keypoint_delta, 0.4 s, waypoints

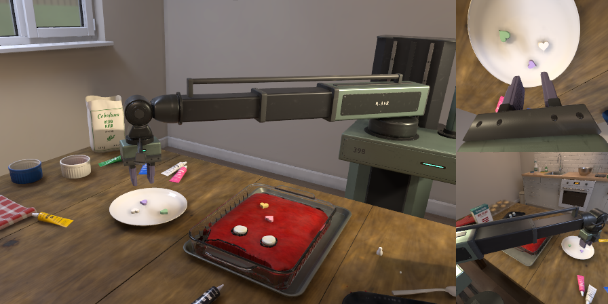R -215 413 889, 0 100 0, -92 0 -40, 33. Camera 495, 1 35 94, 100 -3 0

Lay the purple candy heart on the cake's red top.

R500551500
